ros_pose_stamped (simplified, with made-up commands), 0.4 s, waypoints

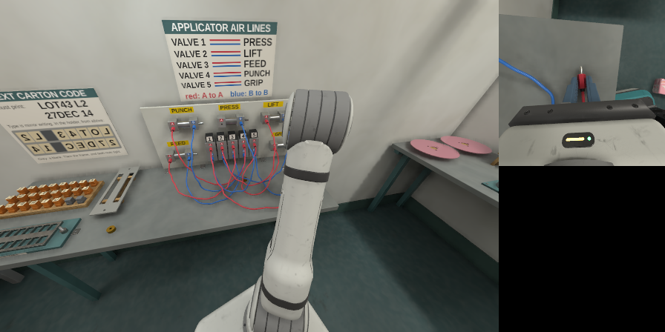R 340 -391 18, -6 -48 -87, -99 12 1, 15. Base. Head -29 37. Camera 0 108 601, 70 -39 -60, -49 -87 0
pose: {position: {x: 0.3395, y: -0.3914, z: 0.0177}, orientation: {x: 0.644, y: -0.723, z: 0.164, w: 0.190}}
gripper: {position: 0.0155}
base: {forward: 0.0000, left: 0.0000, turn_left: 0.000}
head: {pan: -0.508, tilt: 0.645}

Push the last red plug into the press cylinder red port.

pose: {position: {x: 0.3395, y: -0.3914, z: 0.0677}, orientation: {x: 0.641, y: -0.725, z: 0.163, w: 0.191}}
gripper: {position: 0.0005}
base: {forward: 0.0001, left: 0.0000, turn_left: 0.000}
